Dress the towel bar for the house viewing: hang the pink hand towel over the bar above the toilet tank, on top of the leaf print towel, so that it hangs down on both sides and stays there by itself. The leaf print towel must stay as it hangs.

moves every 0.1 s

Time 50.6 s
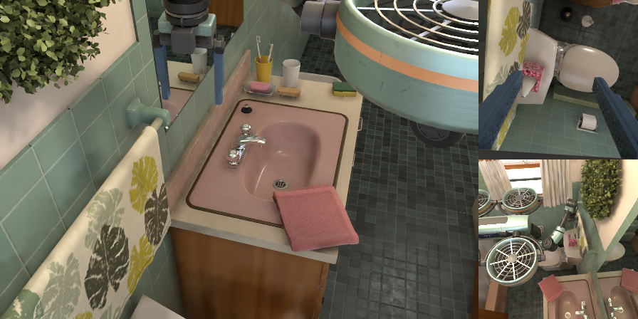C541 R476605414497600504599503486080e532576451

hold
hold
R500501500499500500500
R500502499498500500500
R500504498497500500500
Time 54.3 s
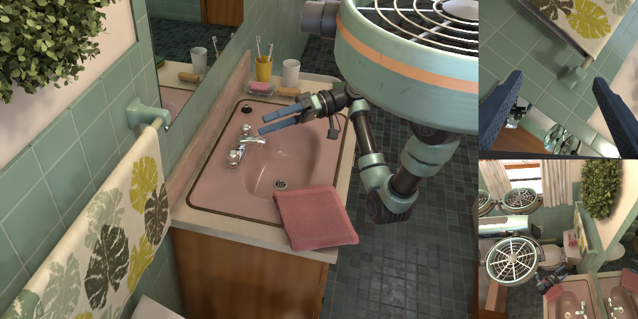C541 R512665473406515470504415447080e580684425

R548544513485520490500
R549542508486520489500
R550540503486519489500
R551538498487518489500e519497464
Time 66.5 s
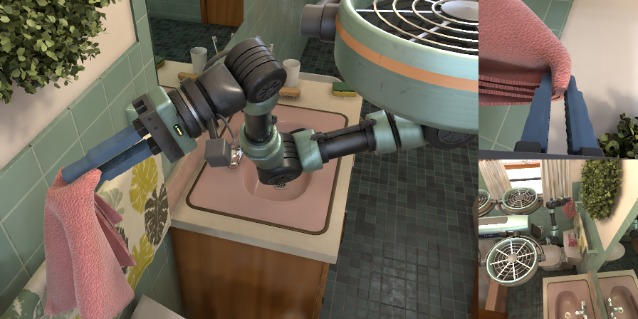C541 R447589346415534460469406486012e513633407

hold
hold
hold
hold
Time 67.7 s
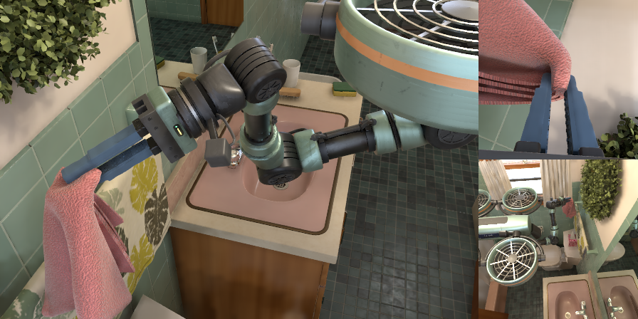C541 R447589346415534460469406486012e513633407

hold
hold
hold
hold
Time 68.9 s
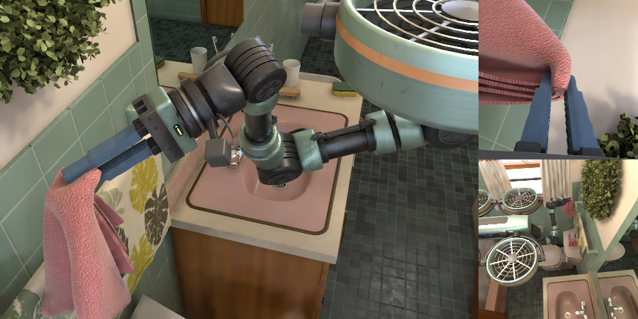C541 R447589346415534460469406486012e513633407

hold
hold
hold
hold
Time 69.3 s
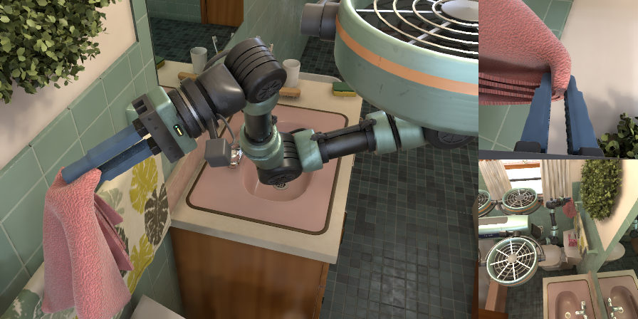C541 R447589346415534460469406486012e513633407

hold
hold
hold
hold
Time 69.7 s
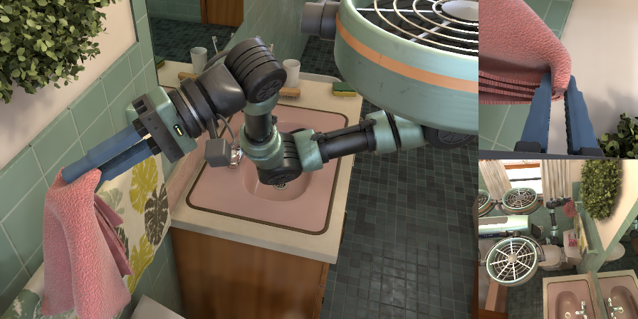C541 R447589346415534460469406486012e513633407

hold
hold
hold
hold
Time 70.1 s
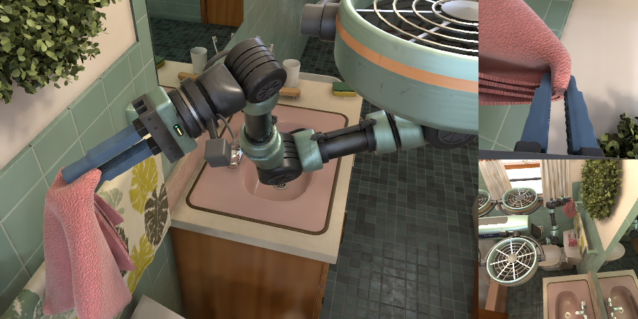C541 R447589346415534460469406486012e513633407

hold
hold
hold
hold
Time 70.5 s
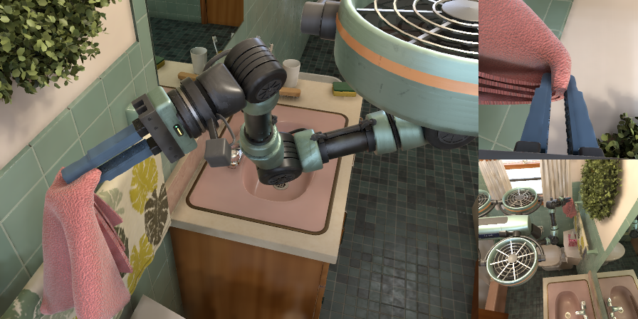C541 R447589346415534460469406486012e513633407

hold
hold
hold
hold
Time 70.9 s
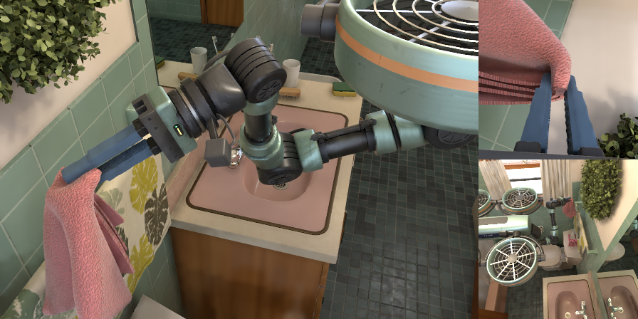C541 R447589346415534460469406486012e513633407

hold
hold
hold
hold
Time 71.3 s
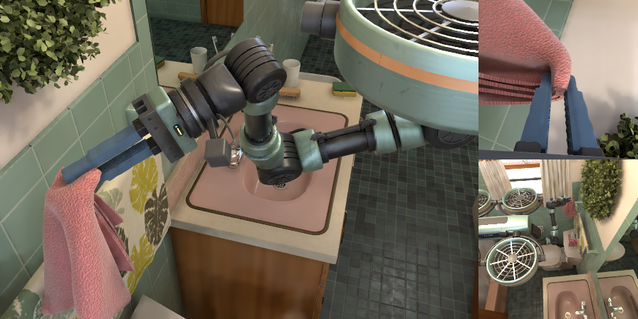C541 R447589346415534460469406486012e513633407

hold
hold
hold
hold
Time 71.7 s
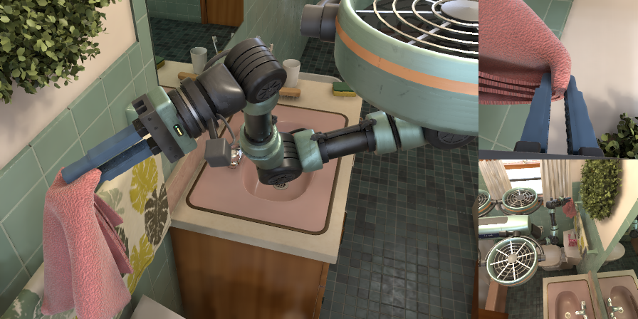C541 R447589346415534460469406486012e513633407

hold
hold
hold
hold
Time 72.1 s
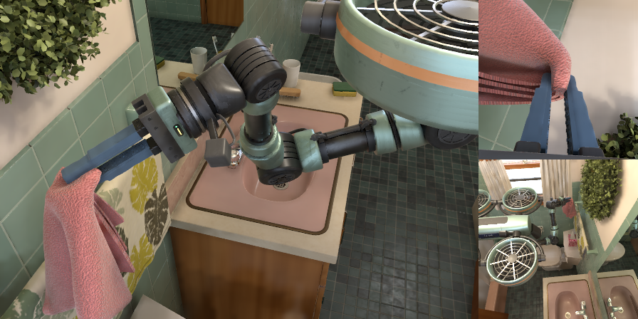C541 R447589346415534460469406486012e513633407

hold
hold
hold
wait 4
R500499508500503503500
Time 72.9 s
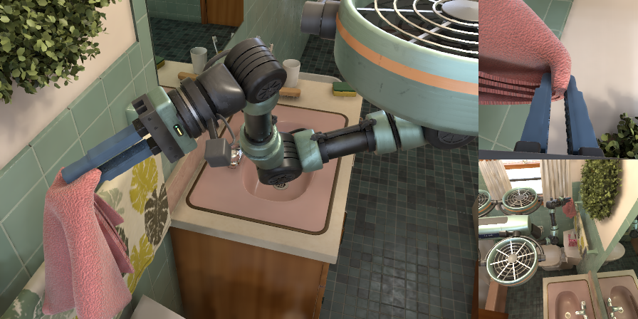C541 R447589346415534460469406486012e513633407

R501498516501507505500
R501498524502511506500e501503511
R501498530502514508500
R502497534502515509500
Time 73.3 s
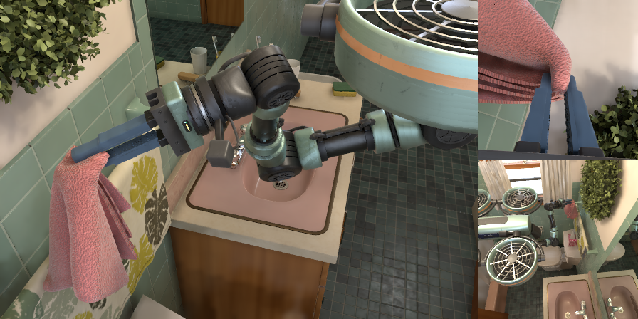C541 R447589356407527475475404488012e514635411

R502498534502516509500
R502497533502517508500
R503498532502517507500
R504498529502516506500e501500507
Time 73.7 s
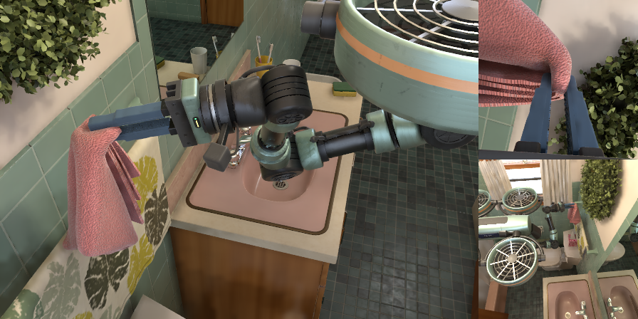C541 R449588371401517500483402489012e515639414

R503498527501516504500e499495506
R503498525501516502500
R503499523501516501500
R503500520501515500500
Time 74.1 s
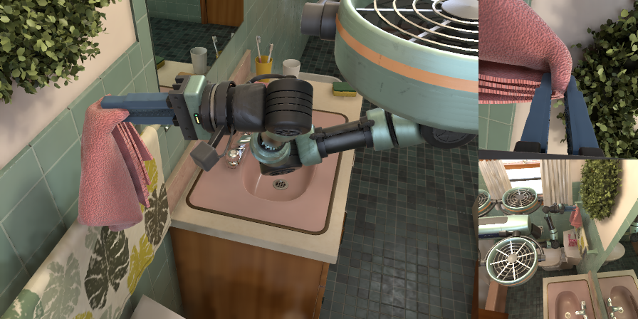C541 R450587383404514524484402491012e515636415

R504500518501515500500
R504500516501515499500e498496488
R503500514500514498500e501504474
R503500513500514497500e504509466
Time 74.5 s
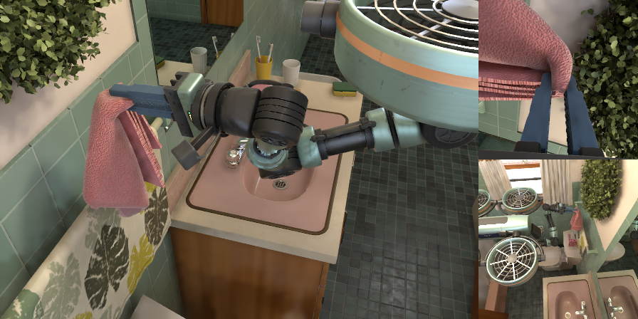C541 R452587390412516545480402495012e514635409

R504502514500514497500e505508468
R505501514500514498500e505504473
R505501514500514497500e504501477
R505501514500514497500e503498480
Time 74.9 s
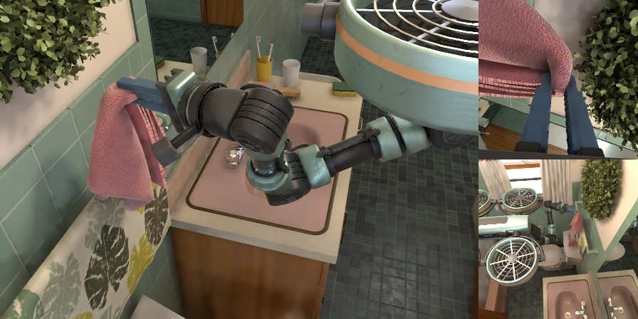C541 R454588396424520562474403500012e516637397

R505500514500515497500e503496482
R505500514500515497500e503495483
R505500513500514497500e502494485
R505500513500514497500e502494487
